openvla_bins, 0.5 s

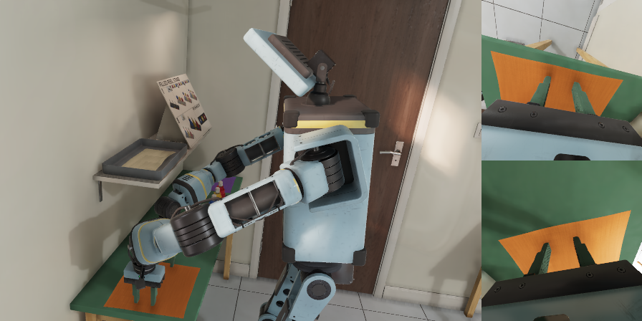R -276 368 1248, -10 97 22, 99 12 -7, 45. L -297 431 1068, -9 93 36, -99 -12 7, 42. Base. Camera 804, 9 -94 -33

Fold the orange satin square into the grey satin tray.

128 136 131 128 128 128 103 130 137 132 128 128 128 97 128 128 128
